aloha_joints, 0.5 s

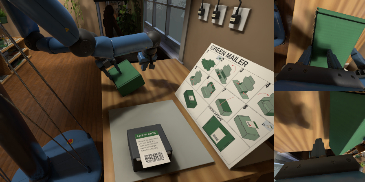R joints -2 28 62 30 -84 -81, 613 -85 850, 8 49 -87, -99 15 -1, 0. L joints -44 3 97 -14 -80 -54, 441 -56 843, 41 -6 -91, 90 -13 42, 52. Torso joints 724. Base. Camera 181 -774 1239, 40 72 -56, 87 -50 -3
[-0.763, 0.051, 1.690, -0.249, -1.391, -0.950, 0.55, -0.039, 0.481, 1.075, 0.516, -1.459, -1.417, 0.00, 0.724, 0.000, 0.000, 0.000]

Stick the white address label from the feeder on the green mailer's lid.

[-0.760, 0.058, 1.707, -0.249, -1.409, -0.957, 0.55, -0.038, 0.479, 1.226, 0.514, -1.592, -1.344, 0.00, 0.724, 0.001, 0.000, 0.000]
